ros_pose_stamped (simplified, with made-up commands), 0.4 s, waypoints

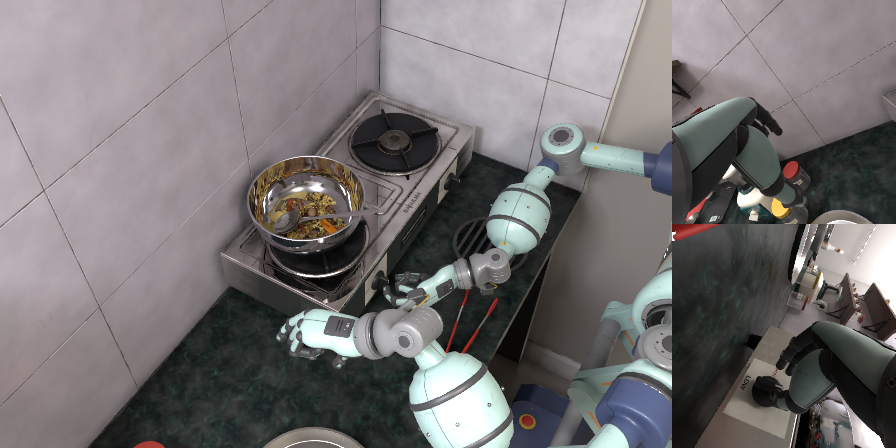R 586 152 98, 95 -2 -31, 2 100 0, 28, tips 15 26 124, 23 70 125, 6 69 125, -10 40 65. L 544 520 386, 35 9 -93, -90 -24 -36, 57, tips 15 3 124, 15 -96 126, 6 -44 74, -10 -40 66. Camera 155 1006 1382, 37 -55 -75, -85 -53 -3
right_pose: {position: {x: 0.5857, y: 0.1515, z: 0.0982}, orientation: {x: 0.006, y: 0.809, z: -0.007, w: 0.588}}
right_gripper: {position: 0.0283}
right_thumb: {thumb_x: 0.0155, thumb_y: 0.0263, thumb_z: 0.1235}
right_index: {index_x: 0.0234, index_y: 0.0697, index_z: 0.1251}
right_middle: {middle_x: 0.0062, middle_y: 0.0694, middle_z: 0.1247}
right_ring: {ring_x: -0.0098, ring_y: 0.0405, ring_z: 0.0651}
left_pose: {position: {x: 0.5443, y: 0.5204, z: 0.3857}, orientation: {x: -0.779, y: 0.599, z: -0.113, w: 0.145}}
left_gripper: {position: 0.0572}
left_thumb: {thumb_x: 0.0150, thumb_y: 0.0026, thumb_z: 0.1244}
left_index: {index_x: 0.0148, index_y: -0.0956, index_z: 0.1255}
left_middle: {middle_x: 0.0062, middle_y: -0.0437, middle_z: 0.0742}
left_ring: {ring_x: -0.0096, ring_y: -0.0403, ring_z: 0.0662}

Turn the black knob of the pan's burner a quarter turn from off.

right_pose: {position: {x: 0.5951, y: 0.1509, z: 0.0942}, orientation: {x: 0.007, y: 0.809, z: -0.006, w: 0.588}}
right_gripper: {position: 0.0190}
right_thumb: {thumb_x: 0.0153, thumb_y: 0.0252, thumb_z: 0.1250}
right_index: {index_x: 0.0236, index_y: 0.0662, index_z: 0.1253}
right_middle: {middle_x: 0.0062, middle_y: 0.0670, middle_z: 0.1252}
right_ring: {ring_x: -0.0098, ring_y: 0.0404, ring_z: 0.0664}
left_gripper: {position: 0.0570}
left_thumb: {thumb_x: 0.0151, thumb_y: 0.0025, thumb_z: 0.1244}
left_index: {index_x: 0.0149, index_y: -0.0957, index_z: 0.1257}
left_ring: {ring_x: -0.0097, ring_y: -0.0403, ring_z: 0.0663}
